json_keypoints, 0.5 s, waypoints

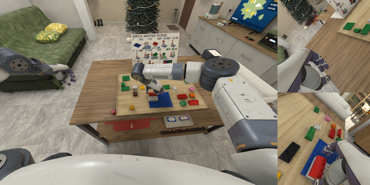R 539 -61 861, 0 0 -100, 14 -99 0, 74, tips 15 2 124, 24 91 125, 6 92 125, -10 41 62, -22 40 56. L 469 429 991, 0 0 -100, -99 17 0, 16, tips 15 -31 124, 24 -62 126, 6 -62 125, -10 -40 66, -22 -39 60. Base. Head 5 51. Camera 126 7 1365, 62 5 -78, 9 -100 0
{"right": {"points": [539.0, -60.6, 981.3, 532.9, -14.4, 861.1, 545.9, -107.7, 861.5], "thumb": [14.9, 2.4, 124.2], "index": [23.8, 91.2, 125.3], "middle": [5.9, 91.8, 125.3], "ring": [-9.8, 41.0, 62.1], "little": [-21.8, 39.6, 55.7]}, "left": {"points": [468.9, 429.9, 1110.8, 451.6, 432.5, 990.8, 486.9, 426.4, 990.9], "thumb": [15.1, -31.4, 124.2], "index": [23.6, -62.3, 125.7], "middle": [6.1, -62.1, 125.1], "ring": [-9.9, -40.0, 66.3], "little": [-21.5, -38.8, 60.0]}, "base": [0.0, 0.0, 0.000], "head": [0.088, 0.896]}

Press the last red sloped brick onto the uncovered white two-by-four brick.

{"right": {"points": [518.4, -247.3, 996.6, 511.2, -203.0, 876.6, 525.3, -292.0, 876.7], "thumb": [14.9, 4.4, 124.2], "index": [23.8, 88.9, 125.3], "middle": [5.9, 89.1, 125.6], "ring": [-9.7, 40.1, 65.7], "little": [-20.8, 39.5, 59.7]}, "left": {"points": [468.6, 429.8, 1110.6, 451.3, 432.4, 990.5, 486.5, 426.4, 990.6], "thumb": [15.4, -31.7, 124.5], "index": [23.6, -62.2, 125.7], "middle": [6.1, -62.9, 125.7], "ring": [-9.9, -40.0, 66.4], "little": [-21.4, -39.4, 59.7]}}
